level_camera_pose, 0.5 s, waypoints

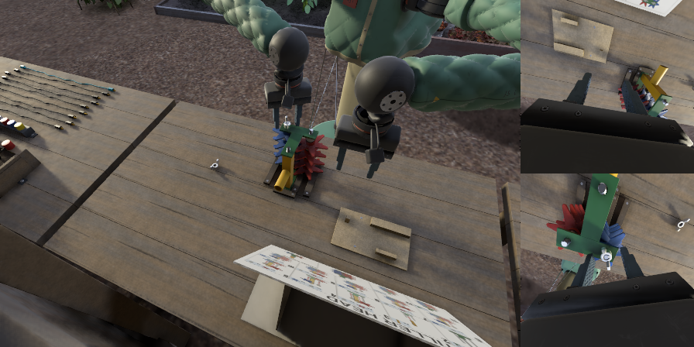R 45 514 579, 0 100 0, -99 0 -15, 47. L 183 476 377, 0 100 0, -92 0 39, 56. Camera 698, -5 79 61, 100 6 0
R511628395500600500401500485047 L546619344500600500408500539056

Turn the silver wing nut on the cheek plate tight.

R511629395500600500400500501001
